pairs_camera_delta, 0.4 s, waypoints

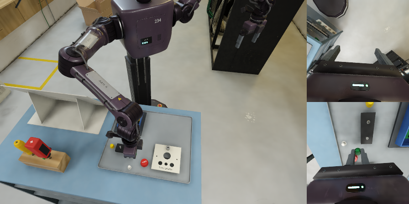R -89 234 792, 1 63 78, 11 -77 63, 17. L 508 -326 944, 0 63 78, 89 -35 28, 110. Base. Camera 822, -1 -63 -78

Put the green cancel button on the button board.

R: position x=-9 y=-86 z=+34 rotation rx=+0.1 ry=-17.2 rz=-20.6 grip=-17 | L: position x=-1 y=-1 z=+0 | base forward=+0 left=+0 turn_left=+0.0
